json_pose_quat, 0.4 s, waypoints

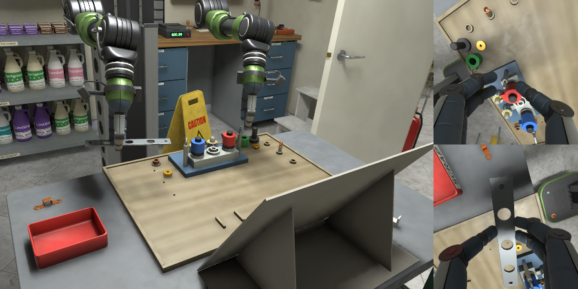R 613 -265 139, -7 -6 -100, -96 27 6, 22, tips 0 -20 144, 12 19 146, -12 19 147. L 625 98 140, -5 3 -100, 84 -53 -6, 26, tips 0 23 145, 12 -21 147, -12 -20 147. Base. Camera 1354 -480 523, -74 49 -45, 52 85 7
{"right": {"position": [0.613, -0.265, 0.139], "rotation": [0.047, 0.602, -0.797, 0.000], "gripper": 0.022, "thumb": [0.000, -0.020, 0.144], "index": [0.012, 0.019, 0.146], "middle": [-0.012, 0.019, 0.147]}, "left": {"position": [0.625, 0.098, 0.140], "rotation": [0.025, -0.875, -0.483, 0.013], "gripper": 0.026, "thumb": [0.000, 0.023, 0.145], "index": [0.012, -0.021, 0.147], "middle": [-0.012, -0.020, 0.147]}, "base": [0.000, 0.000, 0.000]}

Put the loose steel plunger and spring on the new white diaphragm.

{"right": {"gripper": 0.007, "thumb": [0.000, 0.001, 0.135], "index": [0.012, 0.002, 0.140], "middle": [-0.012, -0.001, 0.138]}, "left": {"position": [0.638, 0.215, 0.075], "rotation": [0.044, -0.874, -0.483, 0.023], "index": [0.012, -0.021, 0.146], "middle": [-0.012, -0.021, 0.146]}}
